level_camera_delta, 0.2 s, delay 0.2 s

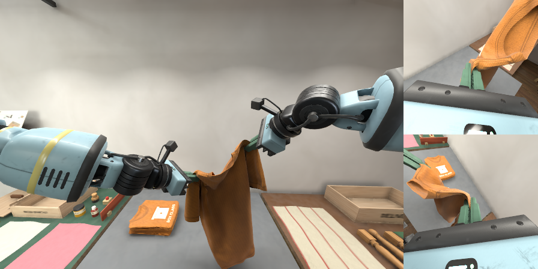R 154 145 416, -35 64 68, 40 -56 73, 3. L -22 253 411, 66 42 62, 61 18 -77, 3. Base. Head 3 14. Camera 675, 0 24 97, 100 0 0

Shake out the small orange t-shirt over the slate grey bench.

R525510486494487496497 L503476491503518520497 B500500500 E500501
